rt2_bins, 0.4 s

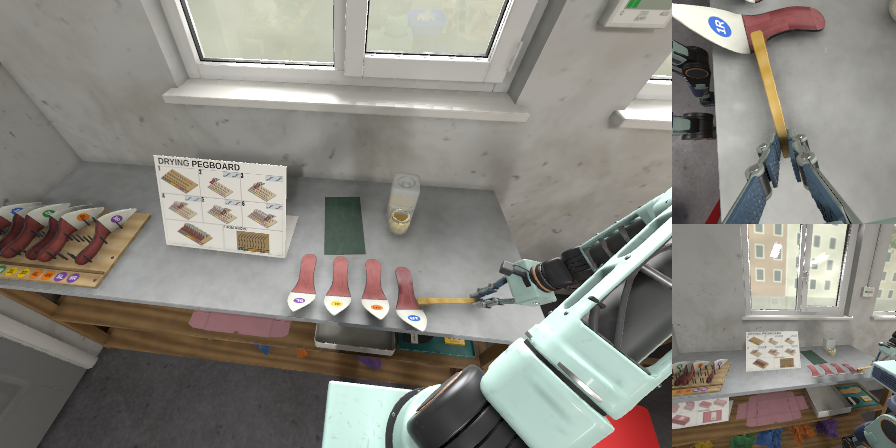R 387 -225 38, 13 37 -92, 98 9 18, 13. Base. Head 6 49. Camera -2 142 762, 66 7 -75, 10 -99 0

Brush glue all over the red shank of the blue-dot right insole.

0 126 152 128 128 128 128 238 128 128 128 128 128
